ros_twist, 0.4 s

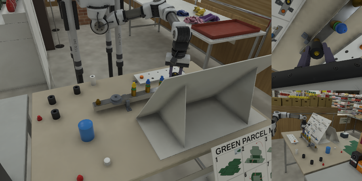R 727 249 953, -1 1 -100, -56 -83 0, 33. Base. Camera 1413 -266 1482, -73 32 -60, 39 92 2

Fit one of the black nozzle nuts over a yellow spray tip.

twist: {linear: {x: 0.000, y: 0.000, z: -0.001}, angular: {x: 0.00, y: 0.00, z: -1.23}}
gripper: {position: 0.024}
cmd_vel: {linear: {x: 0.000, y: 0.000}, angular: {z: 0.000}}
